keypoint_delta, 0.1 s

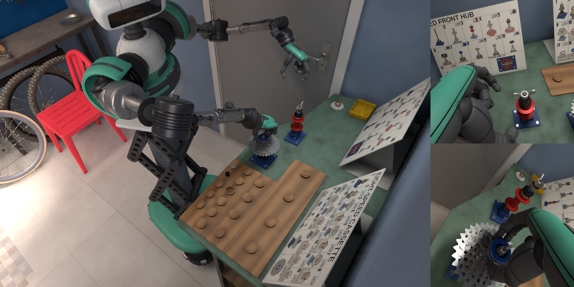R 101 851 791, 1 100 1, 74 -1 67, 44, tips 15 17 125, 24 76 125, 6 78 125, -10 40 66, -21 39 59. L 243 724 977, -19 90 -38, -89 1 46, 40, tips 15 -9 117, 15 -85 118, 6 -43 75, -9 -40 66, -21 -39 60. Base. Camera 995, -8 74 67, 99 10 0

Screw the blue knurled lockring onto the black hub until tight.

R502498498511501497491500504t500500500i500500500m500497499r500500500l500500500 L500500500503500497495500501t500499500i500500500m500500500r500500499l500500500 B500500500
